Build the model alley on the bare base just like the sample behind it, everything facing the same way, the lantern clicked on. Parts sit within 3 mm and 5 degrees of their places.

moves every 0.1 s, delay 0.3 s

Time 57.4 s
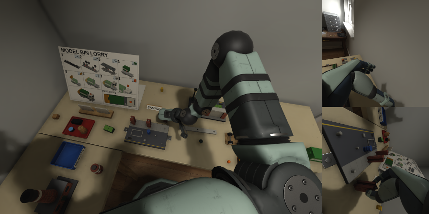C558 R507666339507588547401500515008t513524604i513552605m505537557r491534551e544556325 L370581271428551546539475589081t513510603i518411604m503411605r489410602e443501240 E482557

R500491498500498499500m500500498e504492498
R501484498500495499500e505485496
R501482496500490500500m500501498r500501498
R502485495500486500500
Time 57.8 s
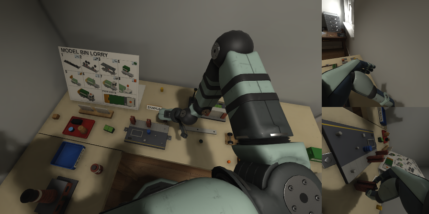C558 R507664339506588547401500513008t513524604i513552605m506537555r491535549e544555324 L370581271428551546539475589081t513510603i518411604m503411605r489410602e443501240 E482557

R502488494500483500500
R502491494500481501500
R501492494500481501500
R502493494500481500500
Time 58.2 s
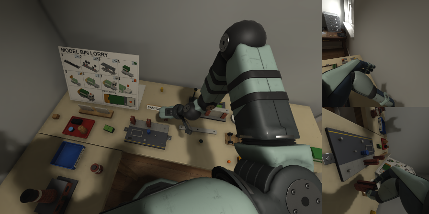C558 R507658337497588547400500492009t513524604i513552605m506538553r491536547e547549323 L370581271428551546539475589081t513510603i518411604m503411605r489410602e443501240 E482557

R501494494500480500500
R501495494500480500500
R501496493500481500500
R501496494500481500500
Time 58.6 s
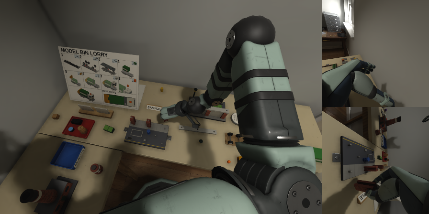C558 R507656335483588544406499465009t513524604i513552605m506538553r491536547e549547322 L370581271428551546539475589081t513510603i518411604m503411605r489410602e442501240 E482557

R501497494500481501500
R501498494500481501500
R501498494500480500500
R501498495500480500500
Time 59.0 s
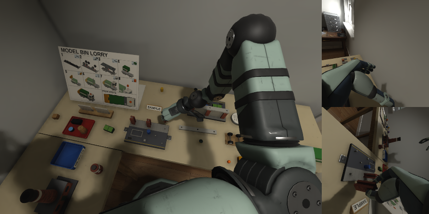C558 R507654333472588539418499443009t513524604i513552605m506538553r491536547e549546322 L370581271428551546539475589081t513510603i518411604m503411605r489410602e443501240 E482557

R501498494500481500500
R501499494500481500500
R501499494500481500500
R500500495500481500500
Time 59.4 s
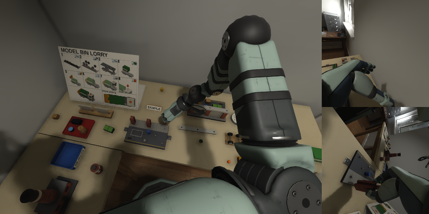C558 R507654331462588529437499423009t513524604i513552605m506538553r491536547e546547322 L370581271428551546539475589081t513510603i518411604m503411605r489410602e443501240 E482557

R500501495500481500500
R500502495500481500500
R500504495500484500500
R501505496500488500500
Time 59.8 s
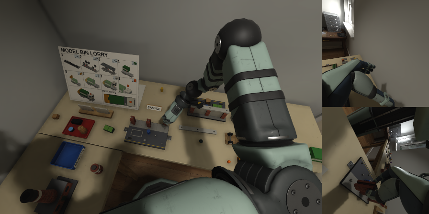C558 R507654328455588516463498407009t513524604i513552605m506538553r491536547e542549322 L370581271428551546539475589081t513510603i518411604m503411605r489410602e443501240 E482557

R500507497500493500500
R500509498500497500500
R500507499
R501503499
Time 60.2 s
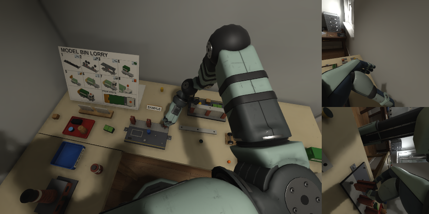C558 R507657327453588509478498402009t513524604i513552605m506538553r491536547e539553323 L370581271428551546539475589081t513510603i518411604m503411605r489410602e443501240 E482557

R501501499
hold
R500500499
hold
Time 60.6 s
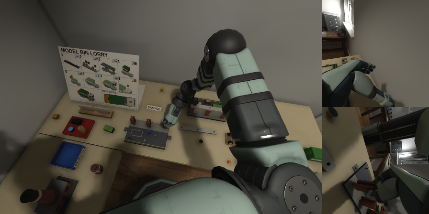C558 R507659327453588509478498402009t513524604i513552605m506538553r491536547e539555323 L370581271428551546539475589081t513510603i518411604m503411605r489410602e443501240 E482557

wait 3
R499501498501499500500
R499503497501498499500
R499503497501498499500
R500502498
R500503498
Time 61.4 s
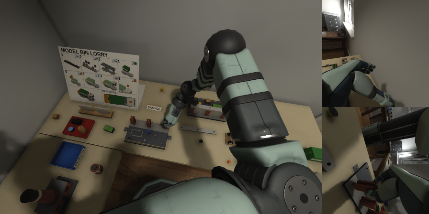C558 R507659327453588509479499402009t513524604i513552605m506538553r491536547e538555323 L370581271428551546539475589081t513510603i518411604m503411605r489410602e443501240 E482557

R500505498
R500505499
R500505499
R500505499
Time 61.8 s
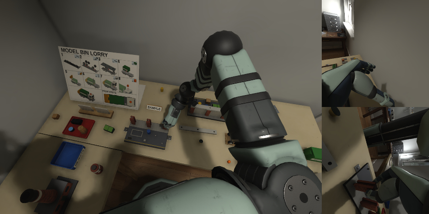C558 R507661326454588509480500402009t513524604i513552605m506538553r491536547e537556324 L370581271428551546539475589081t513510603i518411604m503411605r489410602e443501240 E482557

R500505499
hold
hold
hold
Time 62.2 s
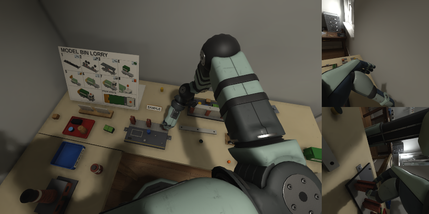C558 R507664326454588509480500402008t513524604i513552605m506538553r491536547e537559324 L370581271428551546539475589081t513510603i518411604m503411605r489410602e443501240 E482557

hold
hold
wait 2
R500499499
Rt501506498i501494498
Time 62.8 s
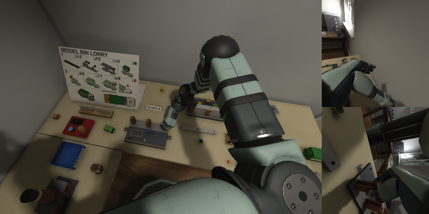C558 R507663326454588509480500402008t513524604i513552605m506538553r491536547e537559324 L370581271428551546539475589081t513510603i518411604m503411605r489410602e443501240 E482557

R501499499t500501500i500499500
Rt500499500i500501500
R500498499
Rt500499500i500501500
Rt500499500
Rt500496500i500504500
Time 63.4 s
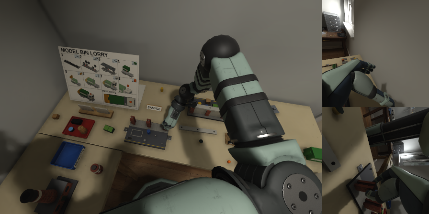C558 R507663326454588509480500402011t512522604i513554605m506538553r491536547e537558324 L370581271428551546539475589081t513510603i518411604m503411605r489410602e443501240 E482557

Rt500495500i500506500m500498503r500499504
Rt500496500m500499503r500498505
Rt500499500m500499507r500498505
R501494499i500502500r500499504
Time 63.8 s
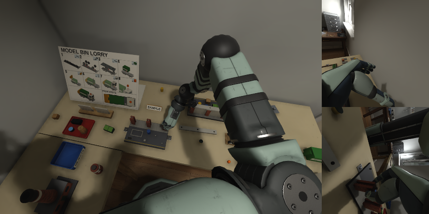C558 R507663326454588509480500402017t512518604i513558606m506537554r491535549e537558324 L370581271428551546539475589081t513510603i518411604m503411605r489410602e443501240 E482557

R501484499t500497500i500504500m500500505r500500503
R500476502500502500500i500504500m500500503
R499477508500507500500
R499482515500512500500r500500501
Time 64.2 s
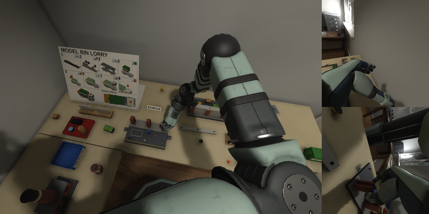C558 R507659326454588509480500402020t512517604i513562606m506536561r491534554e537556323 L370581271428551546539475589081t513510603i518411604m503411605r489410602e443501240 E482557

R499487522500516500500
R499490527500519500500
R499493528500520501500
R498495528500520501500
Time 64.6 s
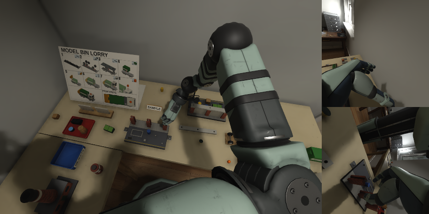C558 R506653333456588516466500406023t512515604i513564606m506536562r491534555e541550323 L370581271428551546539475589081t513510603i518411604m503411605r489410602e443501240 E482557

R498496528500520500500
R498497528501520500500
R497498527501520500500
R497499528500520500500
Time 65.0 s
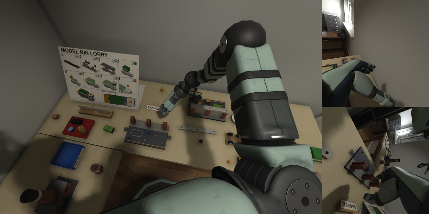C558 R506651347463588529438499422023t512515604i513564606m506536562r491534555e548550323 L370581271428551546539475589081t513510603i518411604m503411605r489410602e442501240 E482557

R497500528500520500500
R498501528500520500500
R497502528500520500500
R497503528500521500500
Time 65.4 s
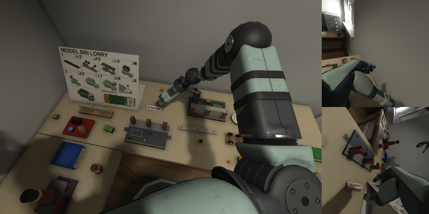C558 R505651359473588538418500443023t512515604i513564606m506536562r491534555e551551323 L370581271428551546539475589081t513510603i518411604m503411605r489410602e443501240 E482557

R497503527501520500500
R498504528501520500500
R497505528500520500500
R497507529500520500500
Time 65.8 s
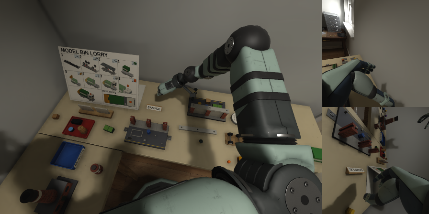C558 R504652371485588545405500469023t512515604i513564606m506536562r491534555e551553324 L370581271428551546539475589081t513510603i518411604m503411605r489410602e443501240 E482557

R497510528501520500500
R497513528501520500500
R497517526500519500500
R497519521500515500500
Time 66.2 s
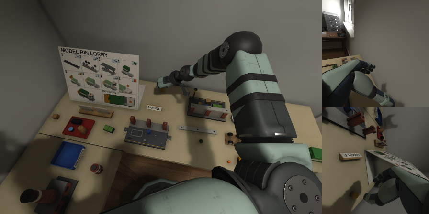C558 R504656382497588547400500494023t512515604i513564606m506536562r491534555e548558325 L370581271428551546539475589081t513510603i518411604m503411605r489410602e443501240 E482557

R499520511500508500500
R500516504501503500500
R500509500
R500503499
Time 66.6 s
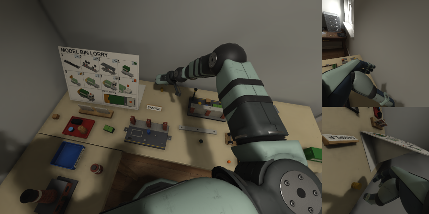C558 R503664391507588546401500515023t512515604i513564606m506536562r491534555e545567326 L370581270428551546539475589081t513510603i518411604m503411605r489410602e443501240 E482557

R500500498500500500500
hold
R500499499
hold
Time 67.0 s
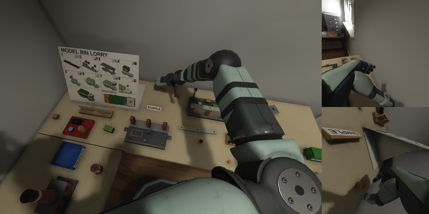C558 R503666392507588546401500516023t512515604i513564606m506536562r491534555e544570326 L370581270428551546539475589081t513510603i518411604m503411605r489410602e443501240 E482557

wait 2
R501508498t501504500i500496500
R501516498t501505500i500494500
R500519498t500505500
R500515499t500505500i500494500
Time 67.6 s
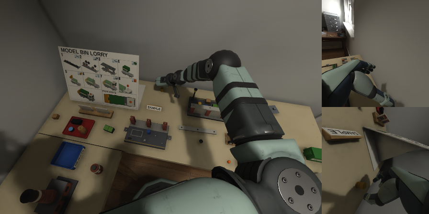C558 R503667392507588546401500516022t512515604i513563606m506536562r491534555e544571326 L370581271428551546539475589081t513510603i518411604m503411605r489410602e443501240 E482557

R500509499t500504500i500494500
Rt500504500i500494500
Rt500504500i500494500
Rt500504500i501494500
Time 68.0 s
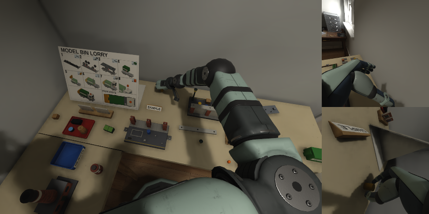C558 R503674391507588546401500516012t513522605i513556606m506536562r491534555e543578326 L370581270428551546539475589081t513510603i518411604m503411605r489410602e443501240 E482557

Rt500502500
Rt500504499i501495498
Rt500509497i501491496m500500498r500500498
Rt501509497m500500497
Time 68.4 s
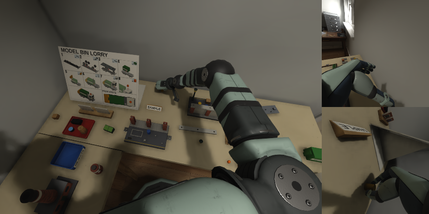C558 R503674392507588546401500516008t513524605i513551606m506536562r491534555e543578326 L370581270428551546539475589081t513510603i518411604m503411605r489410602e443501240 E482557

Rt501510497i501491497r500500497
Rm500500497
Rt501509498m500500497r500500498
Rr500500498
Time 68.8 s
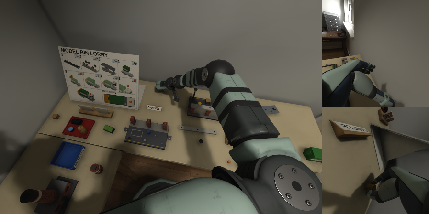C558 R503674392507588546401500516007t513524604i513550605m506536560r491534553e543578326 L370581270428551546539475589081t513510603i518411604m503411605r489410602e443501240 E482557

Rm500500497r500500498
hold
R500497499m500500497r500501498
R501488498
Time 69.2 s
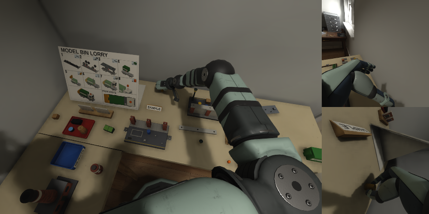C558 R503674392507588546401500516007t513525604i513550605m506537556r491534550e543578326 L370581270428551546539475589081t513510603i518411604m503411605r489410602e443501240 E482557

R501477497
R499470488m500501499r500501498e506468501
R497469477500498500500
R496472463500497500500
R496477453500496500500
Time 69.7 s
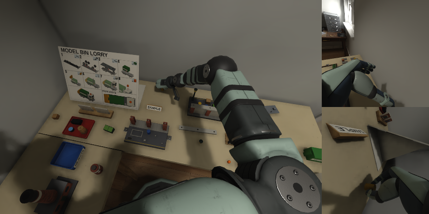C558 R503667390507588547401500516007t513525604i513550605m506537554r491535549e544569326 L370581270428551546539475589081t513510603i518411604m503411605r489410602e443501240 E482557

R495484447500496500500
R495488446500496500500
R494492445500495500500
R494494444500495500500
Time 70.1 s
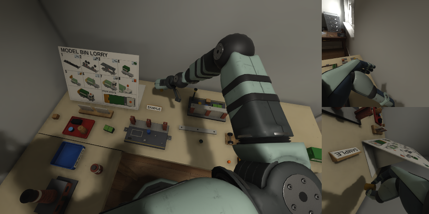C558 R501657373505588547401499511007t513525604i513550605m506538553r491535547e546553324 L370581270428551546539475589081t513510603i518411604m503411605r489410602e443501240 E482557

R494496444500495500500e501491497
R494497445500496500500e500495498
R494500444500496501500e496500500
R495503444500495500500e493506502
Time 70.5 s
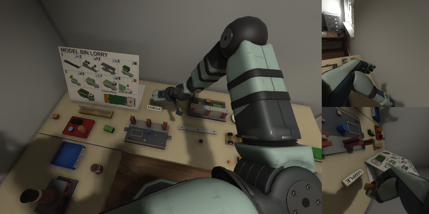C558 R499655353502588548400500505007t513525604i513550605m506538553r491535547e546546322 L370581271428551546539475589081t513510603i518411604m503411605r489410602e443501240 E482557

R495507446500495500500
R494510449499496500500
R496514460499497500500
R498517472
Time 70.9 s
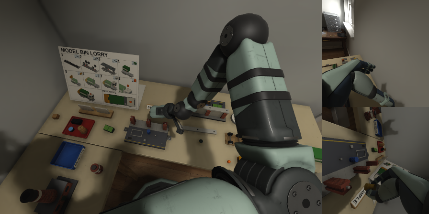C558 R496656328498588548400499498007t513525604i513550605m506538553r491535547e544548322 L370581271428551546539475589081t513510603i518411604m503411605r489410602e443501241 E482557

R499518486500499501500
R500517495
R501514499
R501512499
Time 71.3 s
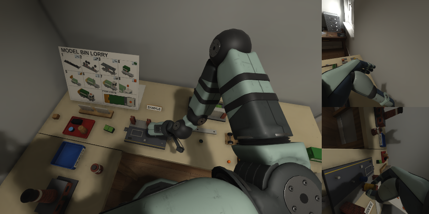C558 R494661316497588547400499495007t513525604i513550605m506538553r491535547e542560325 L370581271428551546539475589081t513510603i518411604m503411605r489410602e443501241 E482557

R500507499
R500503499
hold
hold
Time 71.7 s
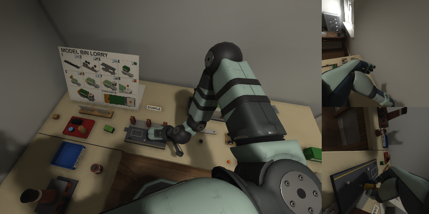C558 R494667316496588547400498495007t513525604i513550605m506538553r491535547e542565326 L370581271428551546539475589081t513510603i518411604m503411605r489410602e442501240 E482557

R501500499
hold
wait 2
R500501500
R499503500501500499500
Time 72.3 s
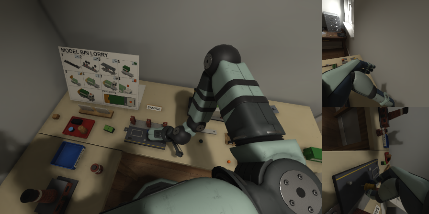C558 R494668316496588547400498495007t513525604i513550605m506538553r491535547e542566326 L370581271428551546539475589081t513510603i518411604m503411605r489410602e443501241 E482557

R499504500
R500503499
R501503499500500499500
R501504499
R500505499
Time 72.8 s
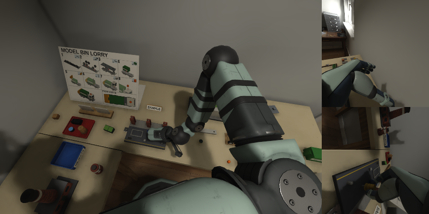C558 R494669316497588548400499494007t513525604i513550605m506538553r491535547e541567326 L370581271428551546539475589081t513510603i518411604m503411605r489410602e443501241 E482557

R501505499
R501505499
hold
R500502499
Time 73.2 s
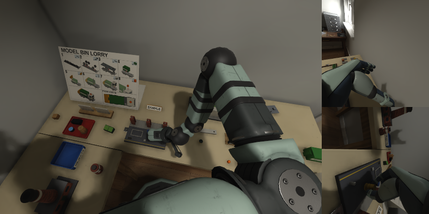C558 R494671316498588548400500494007t513525604i513550605m506538553r491535547e540568326 L370581271428551546539475589081t513510603i518411604m503411605r489410602e443501241 E482557

hold
R500500499
hold
hold
hold
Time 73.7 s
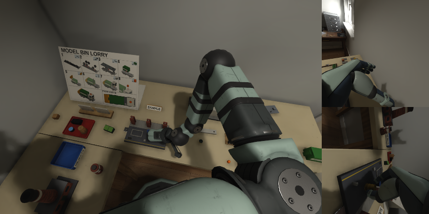C558 R494672316498588548400500495007t513524604i513550605m506538553r491535547e540569326 L370581271428551546539475589081t513510603i518411604m503411605r489410602e442501241 E482557

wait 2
Rt502509498i501492498r500501499
R501499499t501504499i501496499
Rt499500500i500500499r500499500
R501499500t500499500i500501500r500499501
hold
Rt500499500i500501500
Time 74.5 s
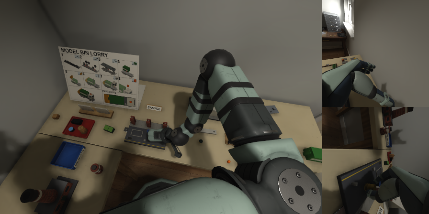C558 R494672316498588548400500494008t513524604i513551605m506538553r491536547e540569326 L370581271428551546539475589081t513510603i518411604m503411605r489410602e442501241 E482557

R500499499t500498500i500501500
Rt500495500i500505500m500500501r500500501
Rt500496500i500506500m500500502r500499504
Rt500498500m500499506r500499505
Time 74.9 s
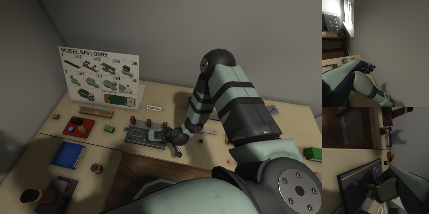C558 R494672316498588548400500494010t513523605i513552605m506538553r491535548e540569326 L370581271428551546539475589081t513510603i518411604m503411605r489410602e443501241 E482557

Rt500501500m500498506r500499505
Rm499499506r500500504 Lr500501500
Rm499500504r500500503 Li501500500m501500500r500517501
Rm500500502 Li502500500r501544490
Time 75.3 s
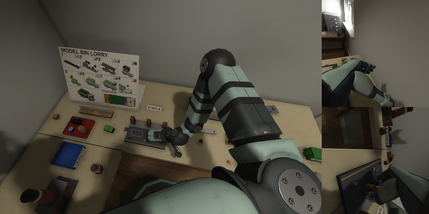C558 R494672316498588548400500495016t513519605i513558605m506537557r491534552e540569326 L370581271428551546539475589081t513510603i518411604m503411605r489410602e443501241 E482557

Rm500501501 Lm502500500r502553464
Lr502538456
hold
Rm500500501
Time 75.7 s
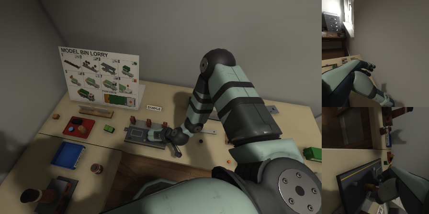C558 R494672316498588548400500494015t513520605i513559605m505536562r491534555e540569326 L370581271428551546539475589081t513510603i519411604m504411605r490453592e443501241 E482557

Lr500500495
R501497499 L501501500t500499500i500504501m500502500r500499496
R501486499 L504508508t500495501i500508501m500505500
R502473500 L507516519t500492501i500510501m500508500
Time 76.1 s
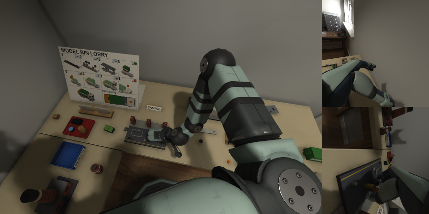C558 R494672316498588548400500494015t513520605i513559605m505537562r491534555e540569326 L370581271428551546539475589081t513511603i520411604m505411605r492467559e443501241 E482557

R507459503500502500500 L511520533t500490501i500511500m500510500
R513451507500504500500 L515519544500502500500t500489500i500510500m500511500
R520449512500507500500 L516516544498508497500t500489500i500511500m500511500
R527452516500510500500 L514513537496514494500t500489500i500511500m500511500
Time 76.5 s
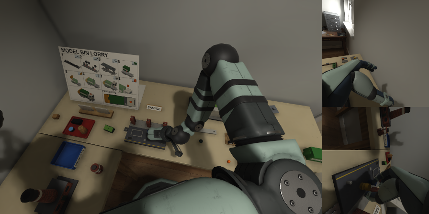C558 R494664317498588548400500495015t513520605i513559605m505536562r491534555e541558325 L371586276428551546539475589073t513504604i520420606m505417605r492466555e443505250 E482557

R533456520500512500500 L510509529496517493500t500489500i500511500m500511500
R536462523500513500500 L507507522495518493500t500488500i500505500m500512500
R539468527500515500500 L505506519495519493500t500490500i500505500m500505500
R542472529500516500500 L504507519494519494500t500497500i500504500m500505500
